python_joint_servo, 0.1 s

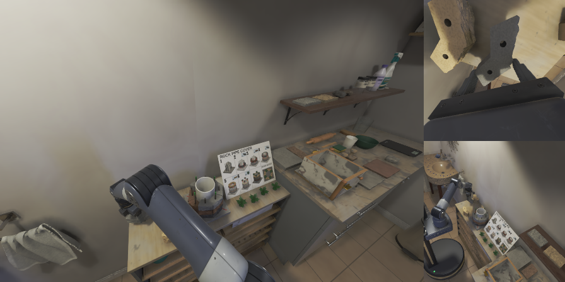R joints -32 66 55 0 58 -97, 565 318 87, 1 1 -100, -77 -63 -1, 78. Torso joints 582. Base. Camera 24 119 829, 77 -34 -54, -40 -92 0
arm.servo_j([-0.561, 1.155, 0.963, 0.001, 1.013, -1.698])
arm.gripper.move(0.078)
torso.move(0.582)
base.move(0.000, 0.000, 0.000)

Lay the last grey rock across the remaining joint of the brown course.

arm.servo_j([-0.527, 1.023, 1.031, 0.000, 1.079, -1.547])
arm.gripper.move(0.060)
